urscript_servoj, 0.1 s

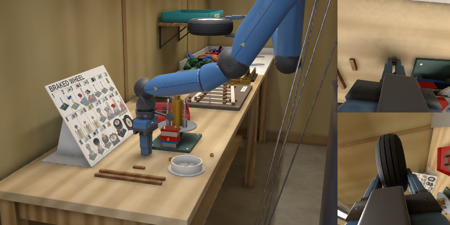R joints 84 -8 124 89 -87 26, 334 -492 401, 100 5 0, 0 0 -100, 68. L joints -12 24 53 0 -77 0, 555 113 17, 0 0 -100, -21 -98 0, 12. Torso joints 817. Camera 179 1456 556, 21 -94 -28, -98 -21 -1
servoj([1.4648, -0.1371, 2.1602, 1.5453, -1.5226, 0.4503]) # right
rq_move(71) # right
servoj([-0.2126, 0.4274, 0.9211, -0.0004, -1.3496, -0.0011]) # left
rq_move(222) # left
set_torso([0.817])

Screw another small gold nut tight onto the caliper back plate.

servoj([1.4668, -0.1430, 2.1539, 1.5714, -1.5129, 0.4354]) # right
rq_move(99) # right
servoj([-0.2121, 0.4210, 0.9437, 0.0000, -1.3654, 0.0203]) # left
rq_move(255) # left
